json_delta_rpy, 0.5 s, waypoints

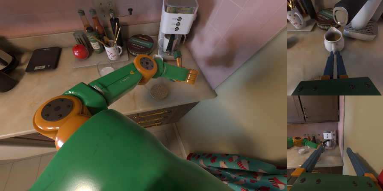R 326 -274 326, 72 69 -7, 68 -72 -13, 80. L 515 179 46, 42 66 -62, 83 -55 -3, 7. Camera 107 34 509, 39 27 -88, 56 -83 0

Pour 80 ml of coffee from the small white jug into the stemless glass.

{"right": {"position": {"x": -0.1, "y": -0.1, "z": 0.1}, "rotation": {"roll": -0.1, "pitch": -0.1, "yaw": 0.0}}, "left": {"position": {"x": -34.1, "y": 14.9, "z": 39.0}, "rotation": {"roll": 0.3, "pitch": 0.2, "yaw": 10.9}, "grip": 0.00}}
